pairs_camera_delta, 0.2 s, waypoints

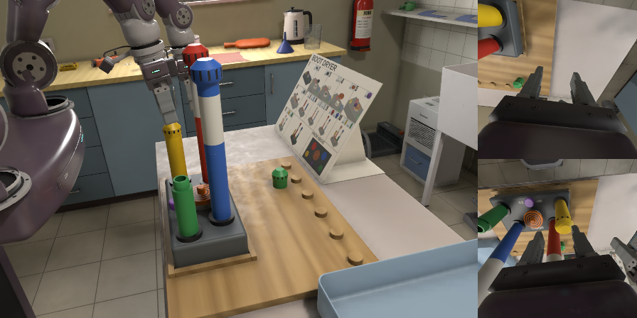R -157 -101 808, 19 85 50, -33 -42 84, 54. L -123 -157 1008, 14 89 44, -16 -42 89, 55. Base. Camera 538, -7 -89 -46

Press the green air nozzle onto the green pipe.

R: position x=+9 y=+35 z=-86 rotation rx=-1.0 ry=+3.3 rz=+2.8 | L: position x=+77 y=+48 z=-25 rotation rx=-0.3 ry=+16.9 rz=+1.7 | base forward=+0 left=+0 turn_left=-0.1
